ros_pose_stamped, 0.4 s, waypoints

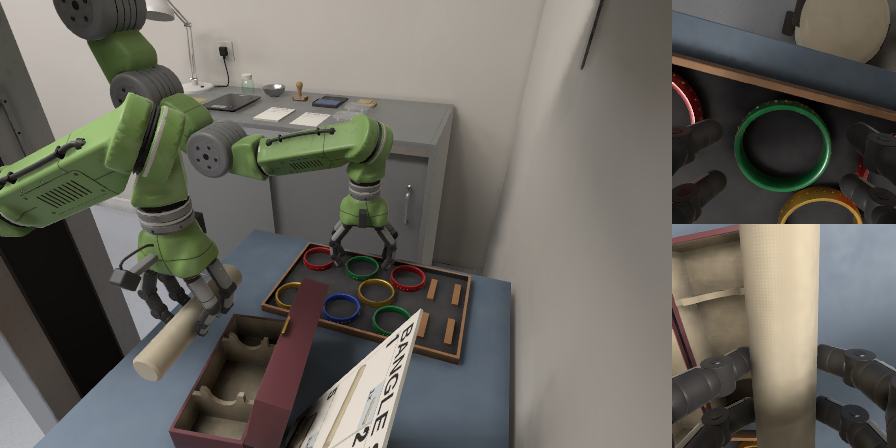R 440 -119 141, 0 0 -100, -100 -2 0, 32, tips 18 -24 145, 18 25 146, -18 25 146, -18 -24 145. L 583 216 38, 0 0 -100, 97 22 0, 76, tips 18 46 146, 18 -46 147, -18 -46 147, -18 46 147. Base. Camera 770 -428 536, -30 79 -53, 94 35 -1
right_pose: {position: {x: 0.4404, y: -0.1193, z: 0.1409}, orientation: {x: -0.714, y: 0.700, z: 0.000, w: 0.001}}
right_gripper: {position: 0.0324}
right_thumb: {thumb_x: 0.0184, thumb_y: -0.0239, thumb_z: 0.1453}
right_index: {index_x: 0.0184, index_y: 0.0245, index_z: 0.1457}
right_middle: {middle_x: -0.0184, middle_y: 0.0246, middle_z: 0.1456}
right_ring: {ring_x: -0.0184, ring_y: -0.0237, ring_z: 0.1453}
left_pose: {position: {x: 0.5829, y: 0.2156, z: 0.0380}, orientation: {x: -0.623, y: -0.782, z: -0.001, w: 0.001}}
left_gripper: {position: 0.0759}
left_thumb: {thumb_x: 0.0184, thumb_y: 0.0461, thumb_z: 0.1464}
left_index: {index_x: 0.0184, index_y: -0.0459, index_z: 0.1469}
left_middle: {middle_x: -0.0184, middle_y: -0.0458, middle_z: 0.1469}
left_ring: {ring_x: -0.0184, ring_y: 0.0459, ring_z: 0.1467}
base: {forward: 0.0000, left: 0.0000, turn_left: 0.000}

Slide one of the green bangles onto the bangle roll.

right_pose: {position: {x: 0.4406, y: -0.1192, z: 0.1406}, orientation: {x: -0.715, y: 0.699, z: 0.001, w: 0.002}}
right_gripper: {position: 0.0179}
right_thumb: {thumb_x: 0.0184, thumb_y: 0.0059, thumb_z: 0.1313}
right_index: {index_x: 0.0184, index_y: -0.0195, index_z: 0.1207}
right_middle: {middle_x: -0.0184, middle_y: -0.0180, middle_z: 0.1219}
right_ring: {ring_x: -0.0184, ring_y: 0.0172, ring_z: 0.1243}
left_pose: {position: {x: 0.5829, y: 0.2156, z: 0.0180}, orientation: {x: -0.641, y: -0.767, z: 0.001, w: 0.002}}
left_gripper: {position: 0.0762}
left_thumb: {thumb_x: 0.0184, thumb_y: 0.0459, thumb_z: 0.1463}
left_index: {index_x: 0.0184, index_y: -0.0461, index_z: 0.1469}
left_middle: {middle_x: -0.0184, middle_y: -0.0461, middle_z: 0.1469}
left_ring: {ring_x: -0.0184, ring_y: 0.0462, ring_z: 0.1467}
base: {forward: 0.0000, left: 0.0005, turn_left: 0.000}
